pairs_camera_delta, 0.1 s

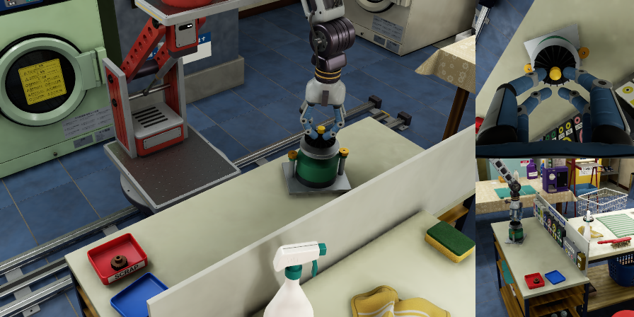R 208 -70 1300, 0 79 61, 98 11 -14, 25, tips 18 -20 146, 18 21 146, -18 13 144, -18 -13 144. Base. Camera 911, 0 -79 -61

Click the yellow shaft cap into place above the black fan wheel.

position x=+0 y=-6 z=-4 grip=+1 thumb thumb_x=+0 thumb_y=-1 thumb_z=+1 index index_x=+0 index_y=+1 index_z=+0 middle middle_x=+0 middle_y=+6 middle_z=+2 ring ring_x=+0 ring_y=-6 ring_z=+2
